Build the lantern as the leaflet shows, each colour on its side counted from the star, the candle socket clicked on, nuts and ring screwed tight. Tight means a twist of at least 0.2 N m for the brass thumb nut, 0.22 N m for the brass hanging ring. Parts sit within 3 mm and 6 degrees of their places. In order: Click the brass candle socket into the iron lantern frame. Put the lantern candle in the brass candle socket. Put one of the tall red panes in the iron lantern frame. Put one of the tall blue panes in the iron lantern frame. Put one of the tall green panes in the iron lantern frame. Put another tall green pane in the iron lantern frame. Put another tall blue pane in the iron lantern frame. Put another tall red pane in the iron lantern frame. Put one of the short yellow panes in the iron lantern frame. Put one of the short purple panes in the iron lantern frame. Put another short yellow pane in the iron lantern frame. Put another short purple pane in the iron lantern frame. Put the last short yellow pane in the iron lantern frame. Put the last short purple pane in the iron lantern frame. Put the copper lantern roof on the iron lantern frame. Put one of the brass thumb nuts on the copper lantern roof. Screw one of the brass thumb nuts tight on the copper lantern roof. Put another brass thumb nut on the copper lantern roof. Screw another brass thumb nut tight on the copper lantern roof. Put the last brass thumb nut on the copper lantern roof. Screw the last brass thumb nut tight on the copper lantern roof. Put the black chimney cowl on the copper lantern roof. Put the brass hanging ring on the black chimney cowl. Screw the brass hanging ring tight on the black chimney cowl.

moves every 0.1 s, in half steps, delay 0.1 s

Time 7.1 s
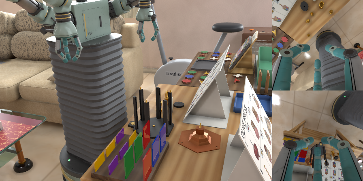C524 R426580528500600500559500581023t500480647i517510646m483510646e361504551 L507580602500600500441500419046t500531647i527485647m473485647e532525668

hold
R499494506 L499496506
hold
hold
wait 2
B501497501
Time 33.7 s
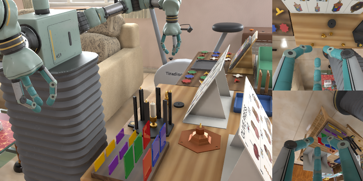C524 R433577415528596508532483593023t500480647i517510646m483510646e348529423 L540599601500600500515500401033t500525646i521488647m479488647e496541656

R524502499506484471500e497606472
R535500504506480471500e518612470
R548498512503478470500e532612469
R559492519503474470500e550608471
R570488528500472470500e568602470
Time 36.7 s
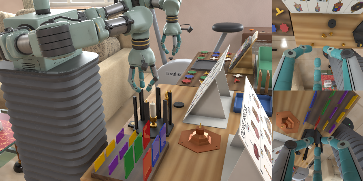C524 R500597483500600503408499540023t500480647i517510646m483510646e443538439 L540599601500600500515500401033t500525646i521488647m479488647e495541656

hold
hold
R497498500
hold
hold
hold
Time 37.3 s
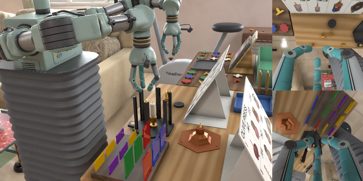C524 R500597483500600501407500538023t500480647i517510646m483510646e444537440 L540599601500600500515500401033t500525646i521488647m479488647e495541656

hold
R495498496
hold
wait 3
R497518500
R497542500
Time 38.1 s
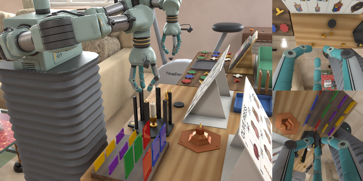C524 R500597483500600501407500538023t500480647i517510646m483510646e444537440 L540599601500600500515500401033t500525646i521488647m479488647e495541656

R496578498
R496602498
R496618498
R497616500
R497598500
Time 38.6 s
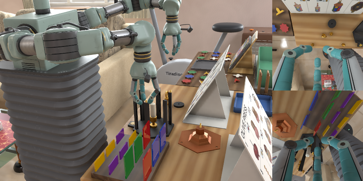C524 R500614483500600501407499538023t500480647i517510646m483510646e445549438 L540599601500600500515500401033t500525646i521488647m479488647e495541656

R497574500499500498500
R496544498
hold
hold
R497498500500500500500
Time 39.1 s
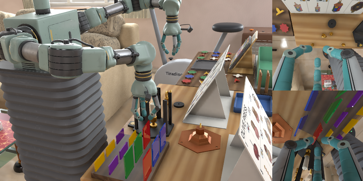C524 R500626483500600500407500538023t500480647i517510646m483510646e446555438 L540599601500600500515500401033t500525646i521488647m479488647e495541657

hold
hold
R497516502
R496534505500498500500
R496548505
R495550504t500504500i497498500m503498500
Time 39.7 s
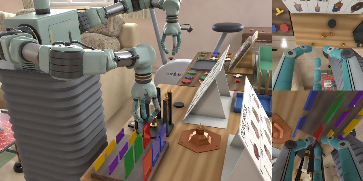C524 R500632484500600500407500537023t500480647i517510646m483510647e446558439 L540599601500600500515500401033t500525646i521488647m479488647e495541657

R496544501t500505500i496498500m504498500
R496536501t500505500i496498500m504498500
R497522500t500505500i496498500m504498500
Rt500505500i496498500m504498500
Rt500505500i496498500m504498500
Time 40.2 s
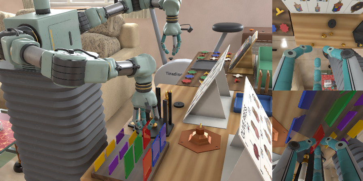C524 R500638484500600500407500537011t500488647i512507647m488507647e447562440 L540599601500600500515500401033t500525646i521488647m479488647e495541656

Rt500505500i495497500m505497500
Rt500500499i495497500m501499500
Rt500499499i495496499
Ri494496499
Rt500512495i488493492m513492493
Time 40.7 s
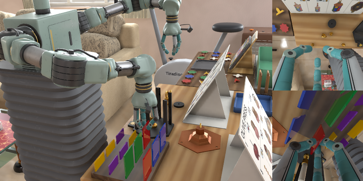C524 R500638484500600500407500537006t500487647i507505648m490506647e447562440 L540599601500600500515500401033t500525646i521488647m479488647e495541656

R497482500t500522489i480487484m523487484
R497456500t500527483i474483475m529483476
R500416503500514500500t500525484m526483477
R502376509500536500500i475482477
R506346518500568500500m526483477
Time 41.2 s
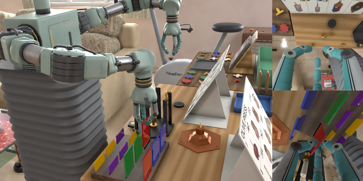C524 R500628484500600500410500543000t500491646i505505646m494505645e447556439 L540599601500600500515500401033t500525646i521488647m479488647e495541657

R510328527499598498500
R514326537500620500500
R519328546502630499500
R530358572502634499500
R545404606502636499500
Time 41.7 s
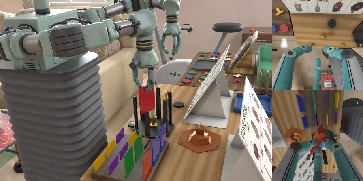C524 R504595492501600500465500593000t500491646i505505646m494505645e450540445 L540599601500600500515500401033t500525646i521488647m479488647e495541657

R560454639500636500500
R570486657502638499500i476482478
R572502658500632497500
R566508647500624497500
R552512621500602497500
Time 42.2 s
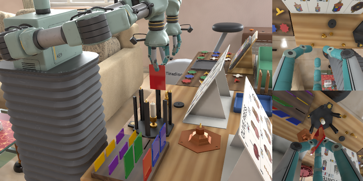C524 R518590521501600500552500585000t500491646i505505646m494505645e466540473 L540600601500600500515500401033t500525646i521488647m479488647e495541656

R534520587502574499500
R519520550500544497500
R507514522502522499500
Ri477481478
hold
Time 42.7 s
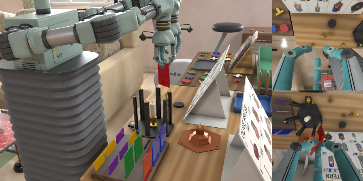C524 R523594532501600500578500563000t500491646i505505646m494505645e470543485 L540599601500600500515500401033t500525646i521488647m479488647e495541656

R497498500500500497500
hold
hold
hold
R498510497500500503500
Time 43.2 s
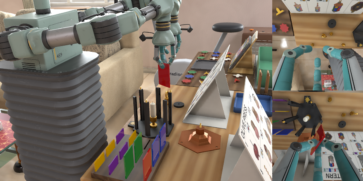C524 R523594532502600500578499562000t500491646i505505646m494505645e470544485 L540599601500600500515500401033t500525646i521488647m479488647e495541656

R498522497501498504500
R498532497i478481479
R496536498
R496548498501500502500
R496562498e504552502
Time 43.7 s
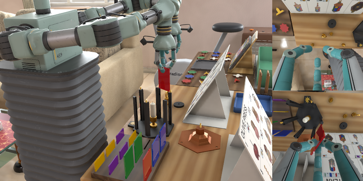C524 R523601532500600500578500563000t500491646i505504646m494505645e470548485 L540599601500600500515500401033t500525646i521488647m479488647e495541656

R496586498e507572502
R496606498
R496618498
R496624498
R494616499t499524484i479480480m527483476
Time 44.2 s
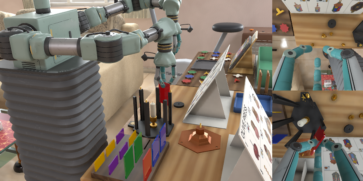C524 R523621532499600500578500563000t500491646i505505646m494505645e471563484 L540599601500600500515500401033t500525646i521488647m479488647e495541656

R496600501
R496576501
R497556500
R496530498
R496514498
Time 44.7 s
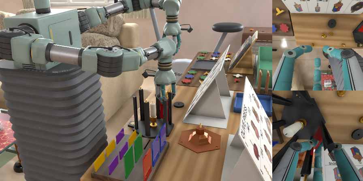C524 R523637532499600500578500563000t500491646i505504646m495505645e470573486 L540599601500600500515500401033t500525646i521488647m479488647e495541656

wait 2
Ri474483476m526484477
hold
Rt500513493i486491489m514491490
R497498500t500499500i500499500m501500500
Rt500498500i501500500m499500500
Rt500497500i502500500m498501500
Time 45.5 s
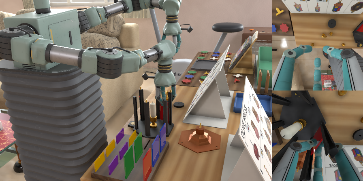C524 R523638532499600500578500563003t500489647i506506647m493506646e470574486 L540599601500600500515500401033t500525646i521488647m479488647e495541656

R496498498t500497499i503501499m497501499
Rt500493500i509504500m493503500
R496480498t500493500i510504500m493503500
R496452498t500496500m494502501
R497412500t500499500m496501501
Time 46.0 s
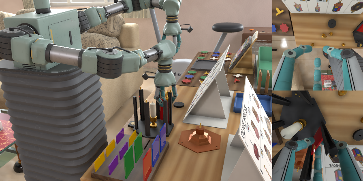C524 R523636532499600500578500563020t500481646i515510646m486509646e470573485 L540599601500600500515500401033t500525646i521488647m479488647e495541656

R497372500i501500501
R497346492500494500500t500499500i501500500m498501500
R493338480500480500500m498501500
R489372451500452500500
R483428416500416500500
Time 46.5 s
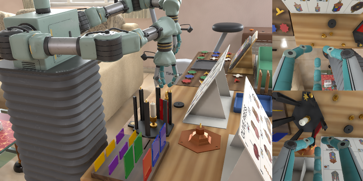C524 R523609529500600500572500570023t500480646i517510646m483510646e470554482 L540599601500600500515500401033t500525646i521488647m479488647e495541656

R480484385500388503500
R479518369501370502500
R478534365501364502500
R478542365500360500500
R477548368500360500500
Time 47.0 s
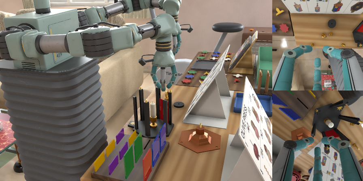C524 R519610505499600500496500600024t500480646i517510646m483510646e463550463 L540599601500600500515500401033t500525646i521488647m479488647e495541656

R478556372500358500500
R480562381500364500500
R481564393502372499500
R484558410502392499500
R486544431500418500500
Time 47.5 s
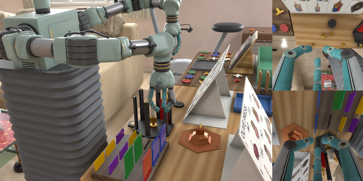C524 R516622482500600500419500559024t500480646i517510646m483510646e454553448 L540599601500600500515500401033t500525646i521488647m479488647e495541657

R490528455500446500500
R492514476500470500500
hold
hold
hold
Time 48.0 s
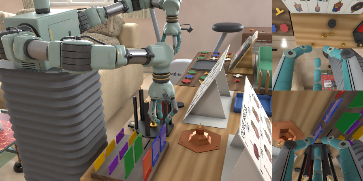C524 R515627477500600500407500537024t500480646i517510646m483510646e452555446 L540599601500600500515500401033t500525646i521488647m479488647e495541657

hold
R497516500e502522503
R497532502
R495546504
R497548502t500503500i497498500m503498500
R497544502t500504500m504498500
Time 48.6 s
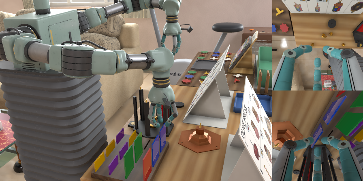C524 R515632477500600500407499538023t500481646i517510646m483510646e453559446 L540599601500600500515500401033t500525646i521488647m479488647e495541657

R496538501t500504500i497498500
Rt500504500i496498500m504498500
Rt500504500m504498500
R497502500t500504500i496498500m504498500
Rt500504500i496498500m504498500
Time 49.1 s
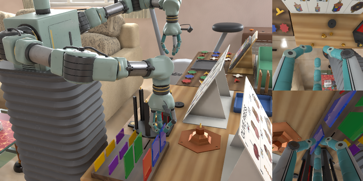C524 R515638477500600500407500538010t500487646i512507646m489507647e453563447 L540599601500600500515500401033t500525646i521488647m479488647e495541657

Rt500504500i496498500m504497500
Rt500499500i496497500m504497500
Ri501500500m505497500
Rm505496500
R497484500t500507497i493496496m507496495
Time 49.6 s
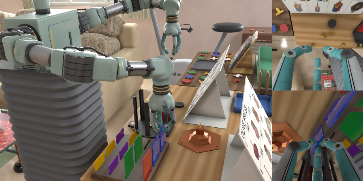C524 R515638477500600500407500538006t500487647i510506647m493505648e453563447 L540599601500600500515500401033t500525646i521488647m479488647e495541657

R497458500t500516492i481489488m517490487
R500426503499484498500t500524486i473484479m525485477
R500398510499456498500t500524485i473484477m526483476
R503390520500422500500t500523486i474484478
R504398529500396500500m526484477
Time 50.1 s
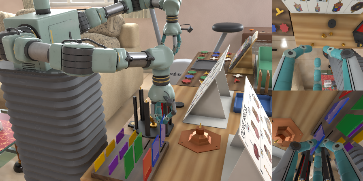C524 R515625479500600500402500520000t500490646i506504645m495504646e453553447 L540599601500600500515500401033t500525646i521488647m479488647e495541657

R506410532500380500500
R508418534500372500500
R508420534498368501500
R506422535498368501500
R507424537500368500500
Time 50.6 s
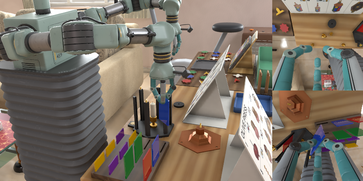C524 R518607486500600499426499432000t500490646i506504645m495504646e455540452 L540599601500600500515500401033t500525646i521488647m479488647e495541657

R507426537500368500500
R509432543500366500500
R510442547498366501500
R513454558498366501500
R515464564498368501500
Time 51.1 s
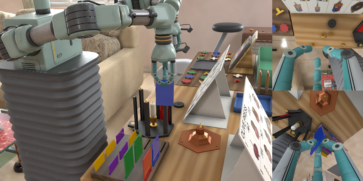C524 R520595496500600499508499400000t500490646i506504645m495504646e458531461 L540599601500600500515500401033t500525646i521488647m479488647e495541656

R518474571498368501500
R518480576498368501500
R519484573500374500500
R517488567501384502500
R513494555501404502500
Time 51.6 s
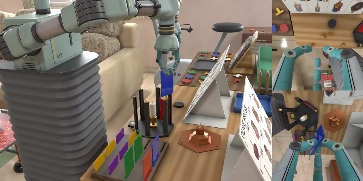C524 R524592509501600499576499435000t500490646i506504645m495504646e463528473 L540599601500600500515500401033t500524646i521488647m479488647e495541656

R507506540500430500500
R502512523500456500500
R498512511
hold
hold
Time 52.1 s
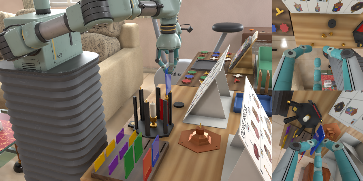C524 R526594514500600499593499463000t500490646i506504645m495504646e465529478 L540599601500600500515500401033t500525646i521488647m479488647e495541656

hold
R497496500
hold
hold
R496510498503498500500
R493522498506496501500
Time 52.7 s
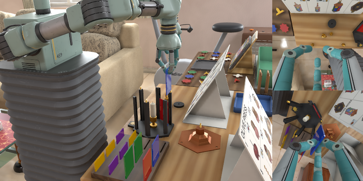C524 R526594514501600499593499463000t500490646i506504645m495504646e465529478 L540599601500600500515500401033t500525646i521488647m479488647e495541656

R493532498
R496536498506498501500
R496546498
R497560500
R494582499
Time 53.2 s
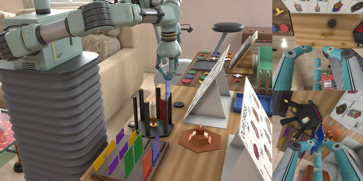C524 R526603514500600502594501465000t500490646i506504645m495504646e466535476 L540599601500600500515500401033t500525646i521488647m479488647e495541656

R494604499
R496620498
R496626498
R497616500
R496602501
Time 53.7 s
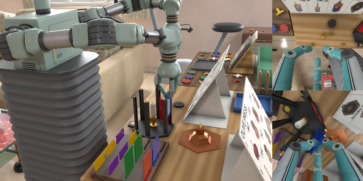C524 R526626514499600502594501465000t500490646i506504645m495504646e468549475 L540599601500600500515500401033t500525646i521488647m479488647e495541656

R496578501
R496556501
R496532498
hold
hold
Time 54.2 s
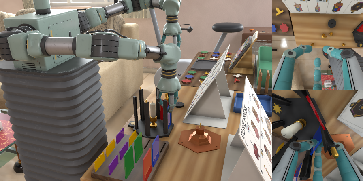C524 R526637514500600502594501465000t500490646i506504645m495504646e469557476 L540599601500600500515500401033t500525646i521488647m479488647e495541656

R496498498
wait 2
R497498500t500512494i486491491m514491490
Rt500501500i499500500m501500500
Rt500499500i501501500m499501500
Rt500498500i502501500m498501500
Rt500497499i503501499m497501499
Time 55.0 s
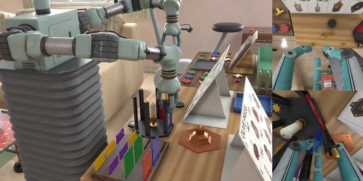C524 R526638514500600502594501465005t500487646i508506646m493506646e469557476 L540599601500600500515500401033t500525646i521488647m479488647e495541656

R497494500t500493500i507503500m492504500
R497470500t500491500i507503501m491504500
R496440498t500495500i506503501
R496398498t500499500i504501501e498446497
R495368496i503501500m497501500
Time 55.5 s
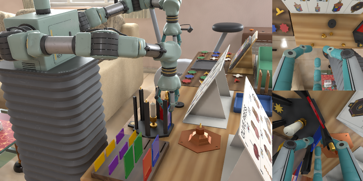C524 R526628514500600502594501465021t500480646i515509646m484510646e468553475 L540599601500600500515500401033t500525646i521488647m479488647e495541656

R487352485t500500501i502501500
R474358465
R452408428
R432466394498502501500
R416518368
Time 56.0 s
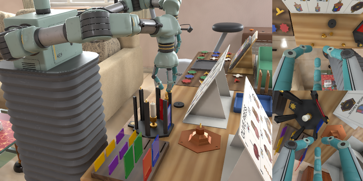C524 R520609506500600502594501465024t500480647i517510646m483510646e462538465 L540599601500600500515500401033t500524646i521488647m479488647e495541656

R410546357
R410558357498502501500
R410562360
R413560365497502500500
R419556373497502500500
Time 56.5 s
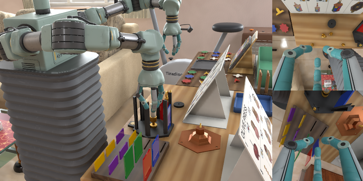C524 R503619478500600501593500463024t500480647i517510646m483510646e446541440 L540599601500600500515500401033t500525646i521488647m479488647e495541657

R432548394
R446536420
R467520452
R483508477
hold
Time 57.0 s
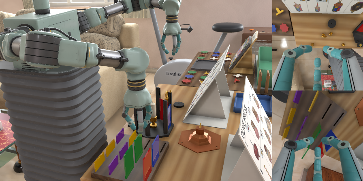C524 R494626462500600500593500463024t500480647i517510646m483510646e435545430 L540599601500600500515500401033t500525646i521488647m479488647e495541657

hold
R497498500
hold
R496508498
R494524499
R493540500
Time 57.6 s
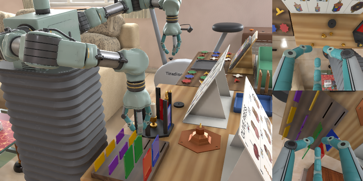C524 R493628462500600500593500463024t500480647i517510646m483510646e435545430 L540599601500600500515500401033t500525646i521488647m479488647e495541656

R493548500
R494546502t500506499i497498500m503498500
R496540501
R497530500t500506499i497498500m503498500
Rt500504500i496498500m503498500
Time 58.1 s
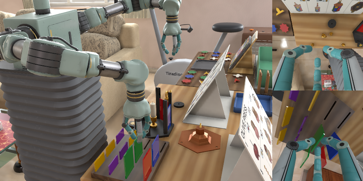C524 R493637462500600500593500463016t500486646i514509646m485509646e436551430 L540599601500600500515500401033t500525646i521488647m479488647e495541656

Rt500504500i496498500m503498500
R497500500t500504500i496498500m504498500
Rt500504500i496497500m504498500
Rt500499500i496497500m504498500
Ri496497500m499500500
